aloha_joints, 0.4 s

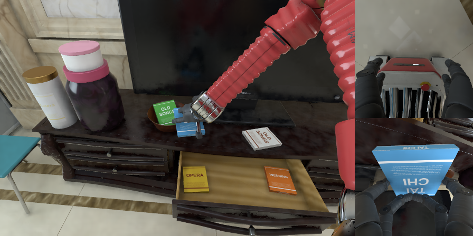R joints -22 133 6 120 28 -48 44, 623 -455 306, 63 -34 -70, 51 86 4, 101, tips 18 -54 146, 18 62 146, -18 3 138, -18 -8 140. L joints 12 -6 -42 107 -13 -102 128, 325 -21 44, 0 0 -100, 0 -100 0, 126, tips 18 74 147, 18 -74 147, -18 -74 147, -18 74 147. Torso joints 103. Head -40 39. Camera 225 -55 753, 59 -50 -63, -64 -76 0
[0.205, -0.104, -0.729, 1.874, -0.221, -1.772, 2.233, 1.00, 0.018, 0.074, 0.147, 0.018, -0.074, 0.147, -0.018, -0.074, 0.147, -0.018, 0.074, 0.147, -0.392, 2.324, 0.107, 2.100, 0.491, -0.837, 0.762, 0.80, 0.018, -0.054, 0.146, 0.018, 0.062, 0.146, -0.018, 0.003, 0.138, -0.018, -0.008, 0.140, 0.103, -0.701, 0.682]

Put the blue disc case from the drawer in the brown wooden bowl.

[0.208, -0.105, -0.731, 1.883, -0.224, -1.781, 2.232, 1.00, 0.018, 0.074, 0.147, 0.018, -0.074, 0.147, -0.018, -0.074, 0.147, -0.018, 0.074, 0.147, -0.568, 2.337, 0.265, 1.851, 0.301, -0.765, 0.724, 0.68, 0.018, -0.017, 0.142, 0.018, 0.005, 0.137, -0.018, -0.005, 0.134, -0.018, 0.000, 0.136, 0.100, -0.700, 0.683]
